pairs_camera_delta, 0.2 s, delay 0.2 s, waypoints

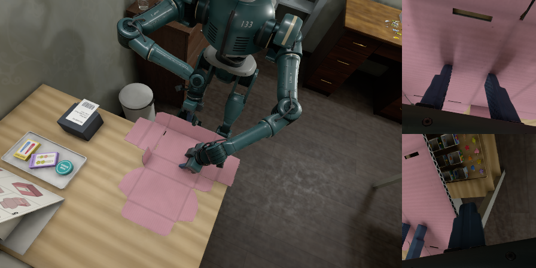R -55 -54 945, -21 79 58, 35 -49 80, 0. L -67 111 872, -57 22 79, -41 76 -50, 44. Base. Camera 1632, 12 -49 -86

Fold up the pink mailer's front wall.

R: position x=-9 y=+13 z=-28 rotation rx=+3.5 ry=+8.1 rz=-5.2 | L: position x=+0 y=+6 z=+13 rotation rx=-0.8 ry=+1.0 rz=-0.5 grip=+1 | base forward=+0 left=+0 turn_left=+0.0
